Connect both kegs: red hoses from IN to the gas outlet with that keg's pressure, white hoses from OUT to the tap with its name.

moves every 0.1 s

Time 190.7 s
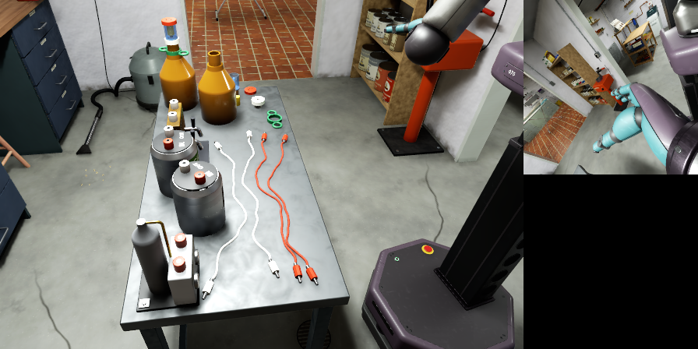C542 R592575470473529592596500528096t515488623i521606624m504606625r487607622l472604602e613484402

R501500501
B503497500
B509490500
B518479500
B527469500
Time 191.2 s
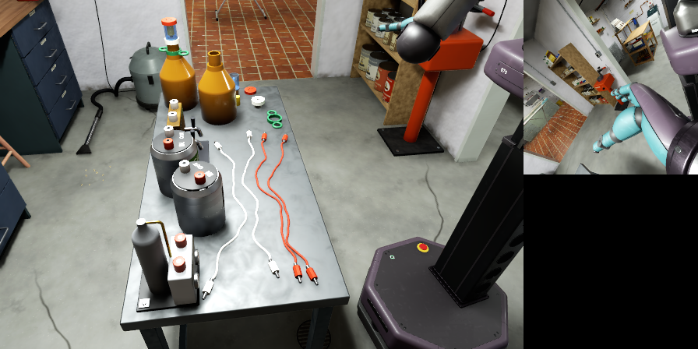C542 R587575473473529592596500528096t515488623i521606624m504606625r487607622l472604602e609484405

B534461500
B539455500
B542452500
B543452500
B541454500
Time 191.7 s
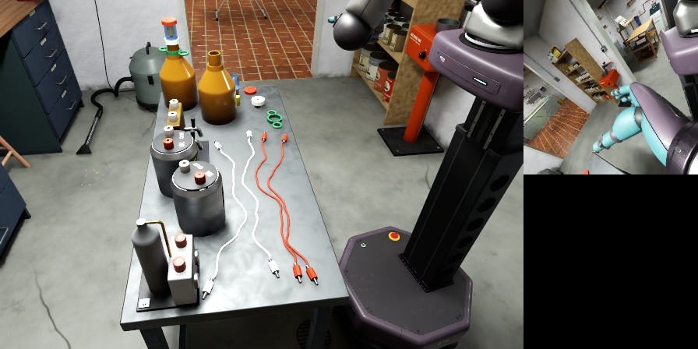C542 R558575490473529592596500528096t515488623i521606624m504606625r487607622l472604602e582484420

B537458500
B531464500
B524473500
B515483500
B506493500
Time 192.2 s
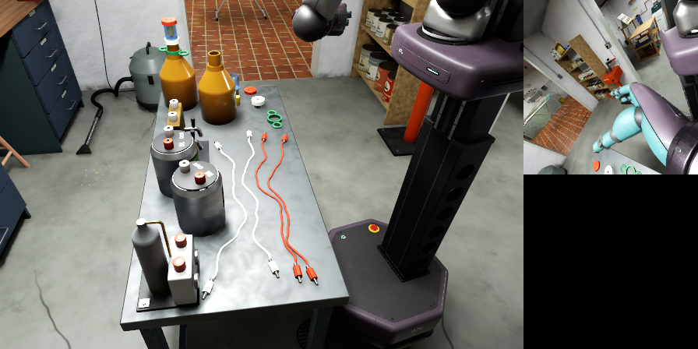C542 R540575500474529592596500528096t515488623i521606624m504606625r487607622l472604602e563484432

hold
hold
hold
hold
hold
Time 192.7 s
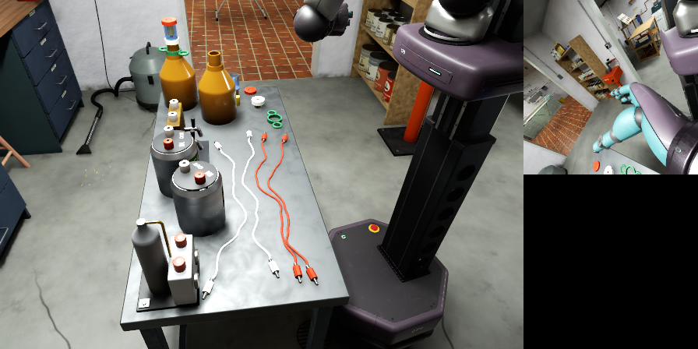C542 R541575499473529592596500528096t515488623i521606624m504606625r487607622l472604602e562484432

hold
hold
hold
Rm500499500
Ri498500500m500485500r500492501l500499501
Ri496500500m500453485r500462496l502480507
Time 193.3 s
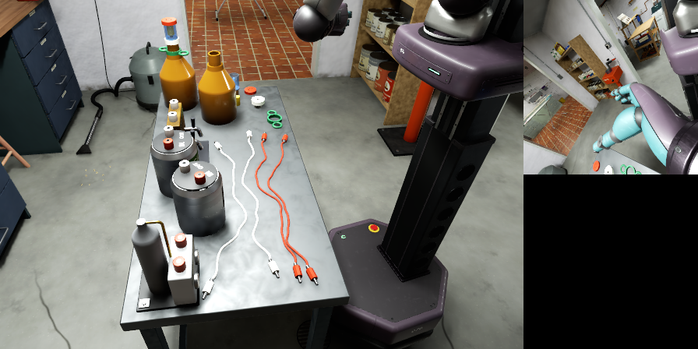C542 R541575499473529592596500528096t515488623i520606624m504596625r487601622l472603603e562484432

Ri495500500m501445465r502437471l505448498
Rm502460454r502448450l507438471
Ri498500500m502483465r502475452l505460452
Rr501496474l502488464
Rl500501483
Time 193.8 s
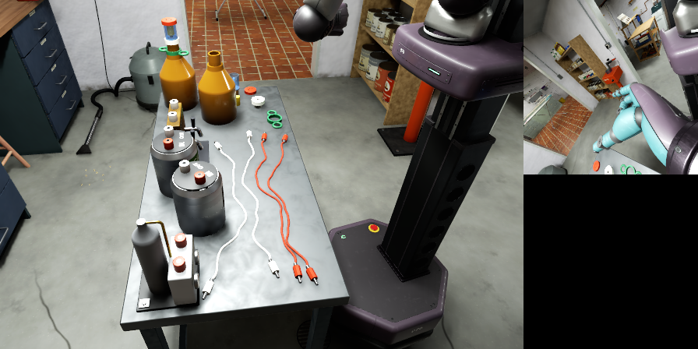C542 R541575499473529592596500528072t515488623i515605624m506543575r490540568l479538564e562484432

hold
R500500500498501502500t500511501i500489501r500500499l500500497
R499500497496502505500
R497501494492504509500t500514501i500486501
R496501490489506513500t500512500i500487500
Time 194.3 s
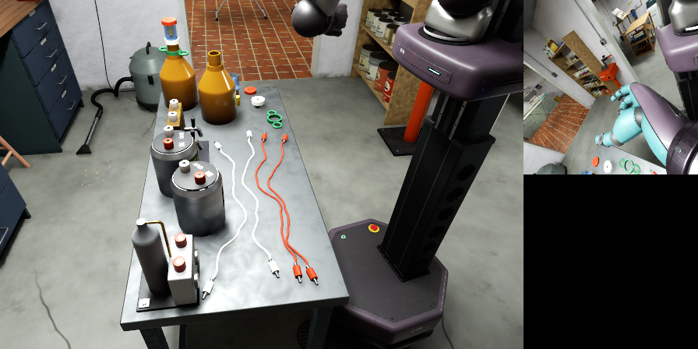C542 R540576498474532591597508525051t515502624i515591625m506543575r490540567l478539560e564482433

R495502487487507516500t500513500i500487500
R495502484486507517500t500512500i500488500
R495503481485507517500t500512500i500489500
R494503479485507517500t500510500i500495500
R493504478485508517500t500502500i500496500
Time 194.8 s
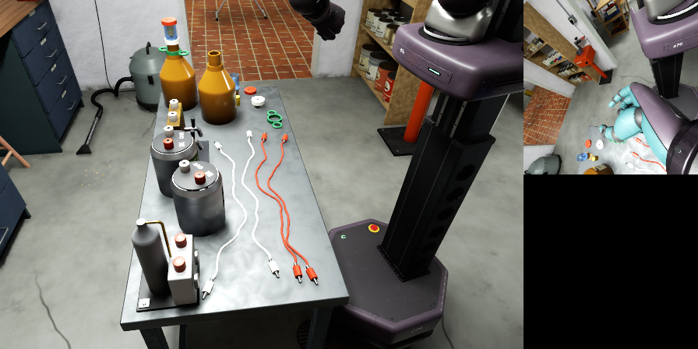C542 R538577490474544586593535510025t515519625i515575625m506543575r490540567l478539560e572475439

R493504477485508517500t500502500
R492505476485508517500i500497500r500500499
R492505474485507517500t501511498i501489498m500500498r500501498l501501498
R490505473485507517500t500504499i500496499m500500499r500500499l501500500
R489505472485508518500t499499500i499503500
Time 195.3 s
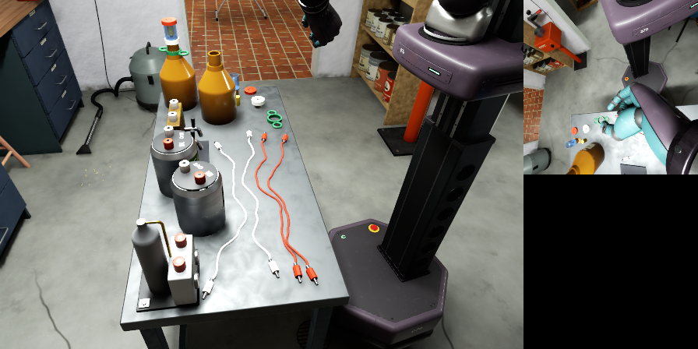C542 R534580478471555578582557490015t516525623i516567624m506543573r490540565l479539559e579471443

R488506471485508518500t499496501i499506501m500501501r500500501
R487506470485508518500
R486507469485507517500
R485506468484507517500
R483507468484507517500
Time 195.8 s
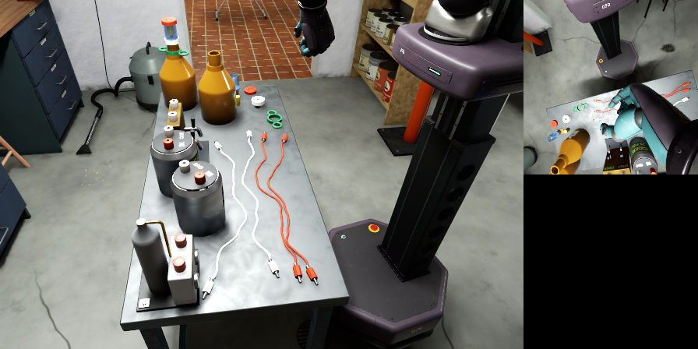C542 R527583465464563569563571468022t515522624i515572625m506544574r490540566l479539560e584468446

R482506468485507517500
R481507468485507517500
R480507467485507517500
R479507467485507518500
R479507467485507518500
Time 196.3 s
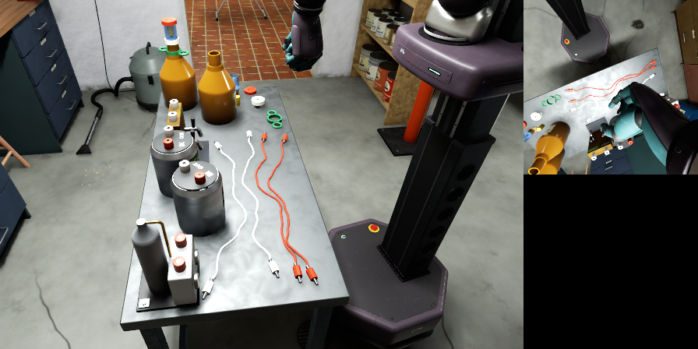C542 R518586450455567559540574447022t515522624i515572625m506544574r490540566l479539560e586467447

R479507467485508518500
R478507468485507517500
R478507468485507517500
R477507469485507517500
R478507470485507518500
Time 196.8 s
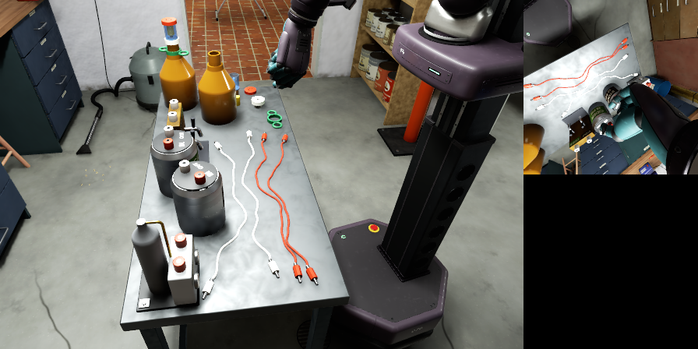C542 R508589435444566550515568428022t515522624i515572625m506544574r490540566l479539560e585468445

R478506471485507518500
R479506472485507518500
R480506473485507517500
R482507474485507517500
R484506476485507517500
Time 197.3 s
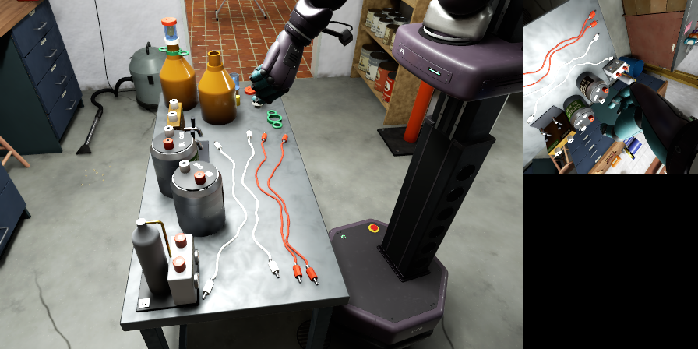C542 R499592423434561543491551415022t515522624i515572625m506544574r490540566l479539560e581471438

R487505480486507516500e489511481
R490503484489505514500e490509486
R494502490492504510500e492507490
R497501496
hold
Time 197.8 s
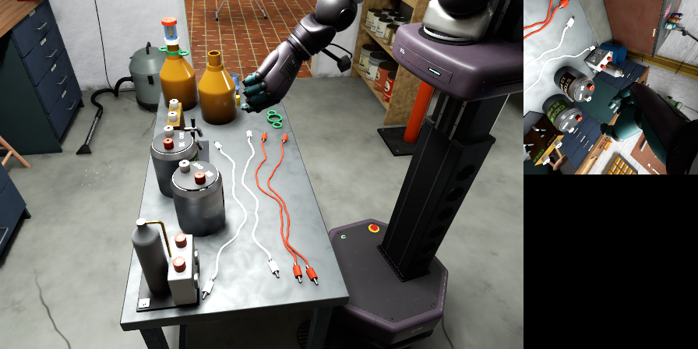C542 R495593417427556540479537410022t515522624i515572625m506544574r490540566l479539560e578475432

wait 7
R501499502
hold
hold
R502502500497501503500
R503505498493502507500
R504510496488504511500
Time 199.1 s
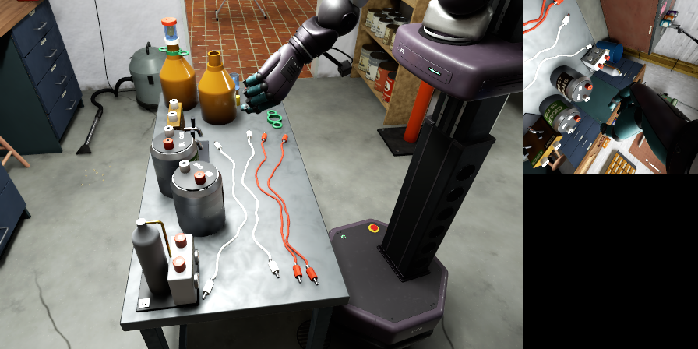C542 R495594417425554539476532408022t515522624i515572625m506544574r490540566l479539560e577475431

R504514494485504513500
R504518492482504513500
R505521489480503512500
R506524487478503510500
R507526486477502508500
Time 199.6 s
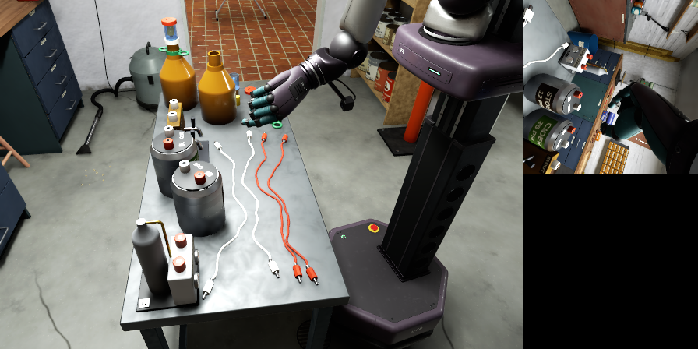C542 R497603411419551529467502405022t515522624i515572625m506544574r490540566l479539560e564485426

R507529484477502505500
R507531483477501503500
R507533481476500499500
R506535481476499496500
R506535480477499493500
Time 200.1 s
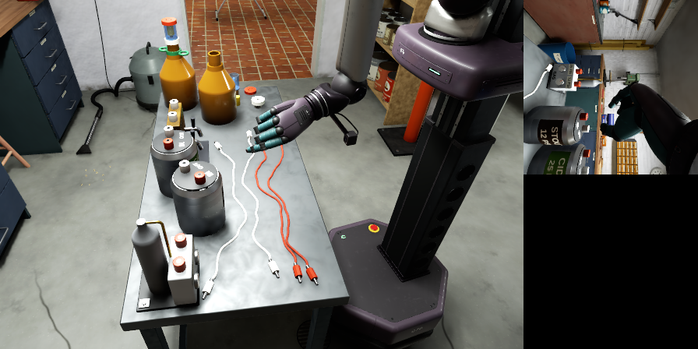C542 R499617403419557511466470411022t515522624i515572625m506544574r490540566l479539560e549503422

R506535481479499490500
R506533481480500488500
R505532481481500486500
R505530483482500484500
R504529484483500483500
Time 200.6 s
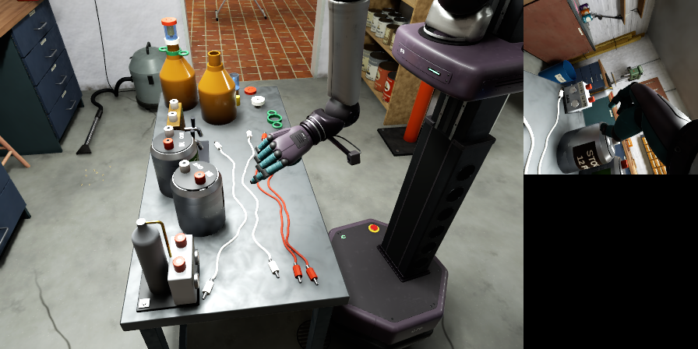C542 R502631394432573493459453422022t515522624i515572625m506544574r490540566l479539560e539517425

R504527485484501482500
R503526486485502481500
R503525487486502480500
R502524488487503480500
R502522489487503480500
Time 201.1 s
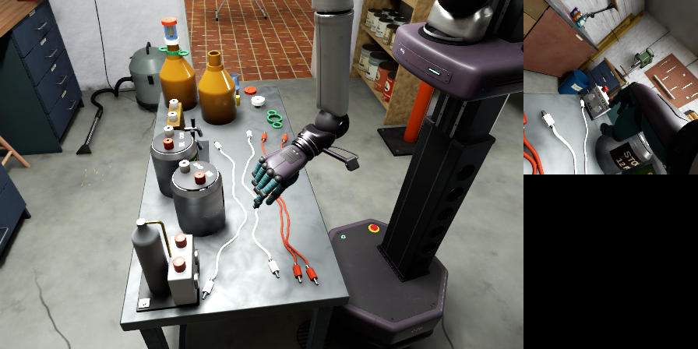C542 R504643387453586478443452433022t515522624i515572625m506544574r490540566l479539560e534525431

R501521490488504479500
R501520491489504479500
R502519491489504479500
R501518492490505479500
R501518492490505479500
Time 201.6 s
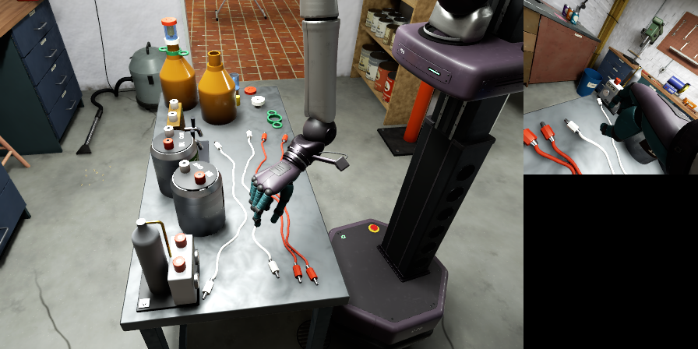C542 R505652382479592466426463445022t515522624i515572625m506544574r490540566l479539560e530531439

R500517493491506479500
R501517494491506478500
R500516494492507478500e493517525
R500515495492507479500e493520527
R500514496493508479500
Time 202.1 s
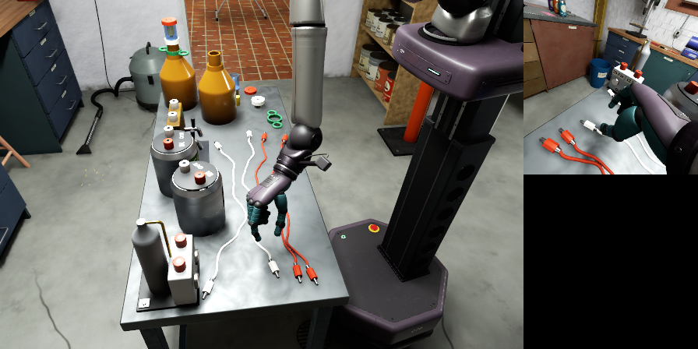C542 R506659378504589456412482456022t515522624i515572625m506544574r490540566l479539560e527538449

R501513496494507480500
R500511497495507482500
R500509498496505486500
hold
R501502500498502496500
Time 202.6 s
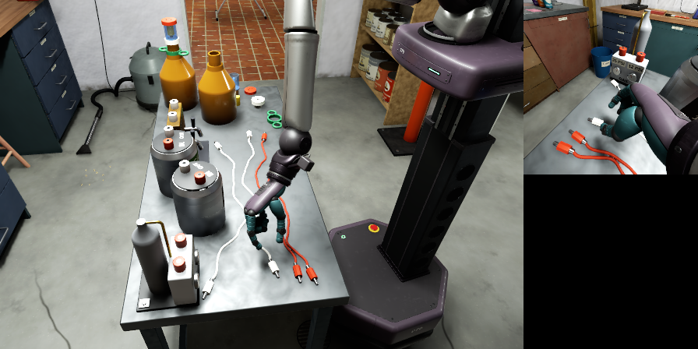C542 R506663377519584450407499463022t515522624i515572625m506544574r490540566l479539560e525544457

hold
hold
hold
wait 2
R503512499494500498500
R504523498489500496500
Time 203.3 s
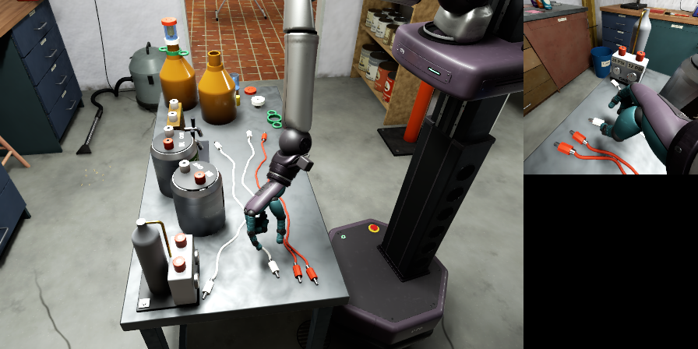C542 R506664377520583448407500464022t515522624i515572625m506544574r490540566l479539560e525546459

R505533497488500495500
R504532495491500497500t500506500i500495500
R504529493i500490500
R505525492t500506500
R504516494499500500500t500505500i500495500
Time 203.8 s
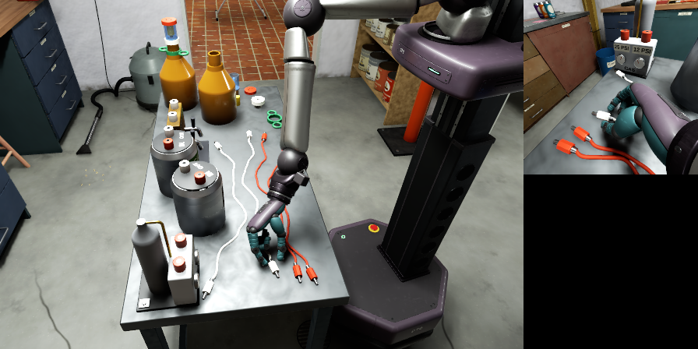C542 R508677374524575439407500464012t515527624i515564625m506544574r490540566l479539560e527568468

R503509497t500504500i500498500
Rt500503499i500497499
Rt500512496i502487496m500500498r500500498l500501498
Rt501524491i504475490m500500497r500500497l500500497
Rt502532485i506468484m500500497r500500497
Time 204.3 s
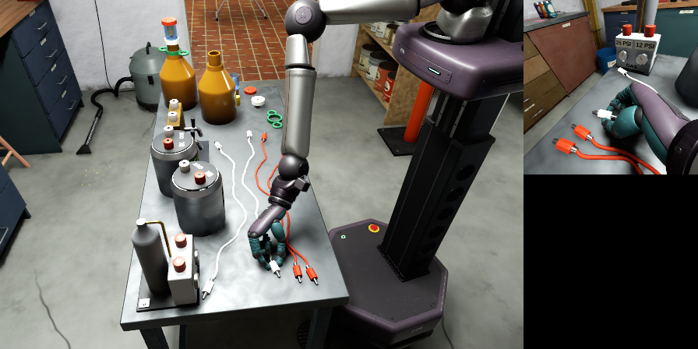C542 R509679373524575438407500464005t517532624i519559625m506544572r490540564l479539558e528571468

Rt502531486m500500497r500500497l501500497
Rm500500497r500500497
R500500501t503531486m500500497r500500497l501501498
Rt502532486i505469484m500500497r500500497l500500498
hold
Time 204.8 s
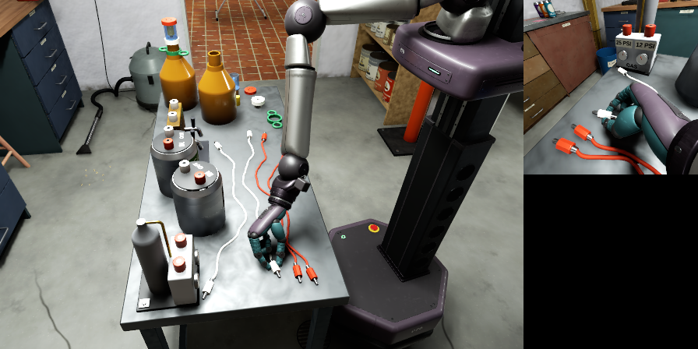C542 R509679373524575438407500464004t517533624i517559625m507544568r490540560l479540554e528571468

Rt503533485i506468484m500500497r500501497l500500498
R500498501500500503500
R501496501501499507500m500500497l500501498
R501491501501498513500
R501486501501498519500t502526490i505474488m500501498r499501499l500501499
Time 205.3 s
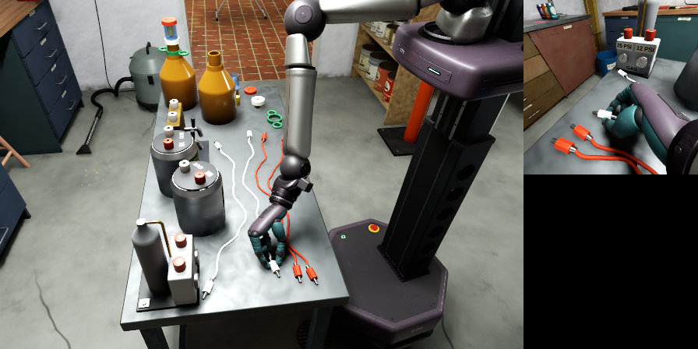C542 R508678373520577439407494463004t516533624i516559625m507544564r490541557l479540551e527569466

R501482502502498522500t501518494i503481493m500501498r499501498l500501499
R500479504503498524500t501515495i503485494
R498476506503498524500t501516495r500502499l500501500
R496472506503499524500
R494470508504499524500
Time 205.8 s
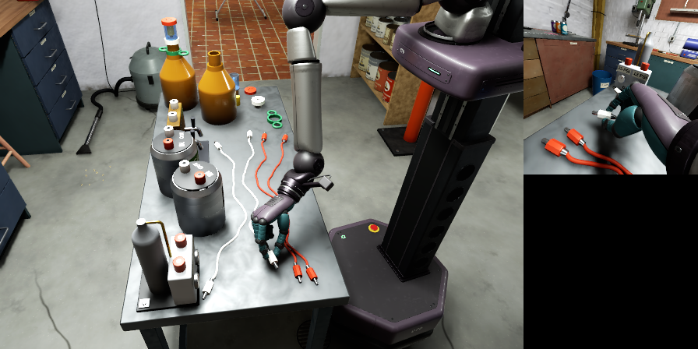C542 R507670374495581442415466460006t516532624i517559625m507545562r490543556l478542551e526563461

R492467508505500524500
R491466510505501524500
R489463511505501524500
R487461513506502524500t502519494i502483494m500500501
R484459515507503524500t502522492i502480492
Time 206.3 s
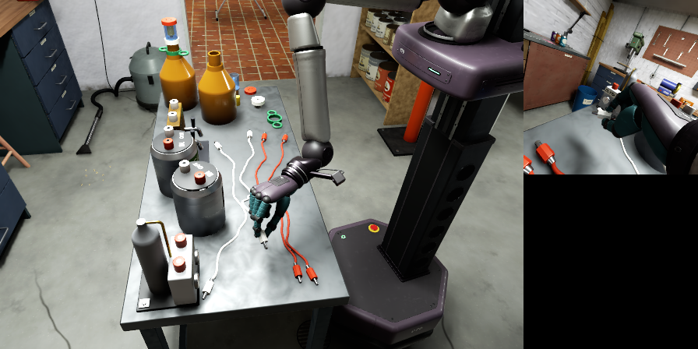C542 R501655379466578448431442457006t516532624i517559625m507545562r490543556l478542551e525554459

R482458517508504523500t503525490i504477490
R479456519509505522500t503528489i505473488e500471504
R476456521511505521500t503530487i506470485
R473455523512506521500t504533485i507467483
R471457525513507520500t503531486i505470485
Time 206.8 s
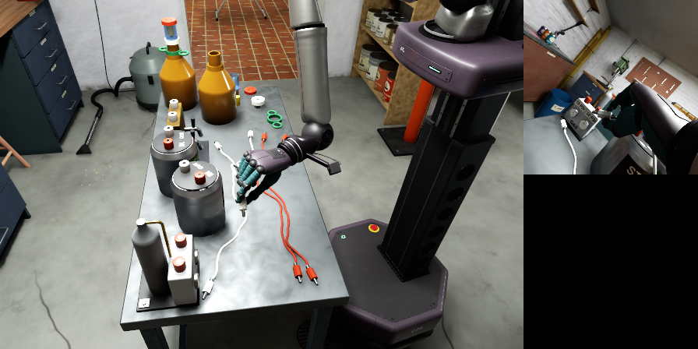C542 R491636387439569462449429451005t516533624i516559625m507545563r490543556l478542551e525541460

R468458526515508518500t502523491i504478490m500500499
R466462527517509515500t501516495i502485494l500500499
R464466528519509513500
R464473528520509510500
R465479527522508507500l501500501
